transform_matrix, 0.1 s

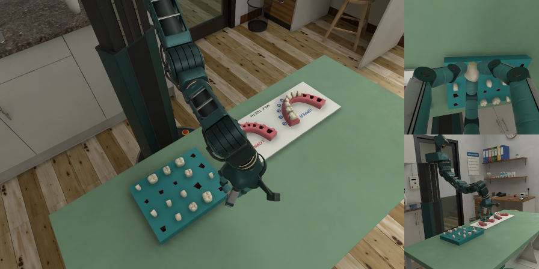R 559 -331 127, -15 -19 -97, -70 -67 24, 18, tips 0 -16 152, 16 9 152, -15 8 152. Base. Camera 702 -605 776, -39 48 -78, 83 56 -7
matrix: 0.693 -0.705 -0.152 0.559 -0.721 -0.667 -0.188 -0.331 0.031 0.240 -0.970 0.127; gripper: 0.018; thumb: 0.000 -0.016 0.152; index: 0.016 0.009 0.152; middle: -0.015 0.008 0.152
base: 0.000 0.000 0.000

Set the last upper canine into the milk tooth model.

matrix: 0.936 -0.341 -0.087 0.587 -0.352 -0.909 -0.221 -0.278 -0.004 0.238 -0.971 0.127; gripper: 0.003; thumb: 0.000 -0.010 0.150; index: 0.008 0.005 0.149; middle: -0.008 0.005 0.149
